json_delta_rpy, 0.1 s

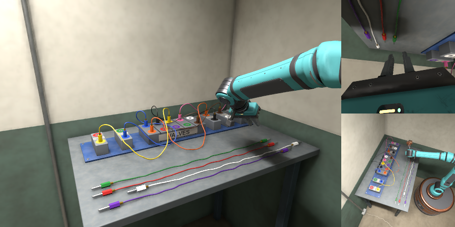R 613 -246 100, 1 -71 -70, 94 25 -24, 24. Base. Camera 8 513 452, 82 -47 -32, -50 -87 0

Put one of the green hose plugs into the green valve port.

{"arm": {"position": {"x": -2.7, "y": -8.4, "z": -9.2}, "rotation": {"roll": -0.3, "pitch": -2.8, "yaw": -3.5}}}
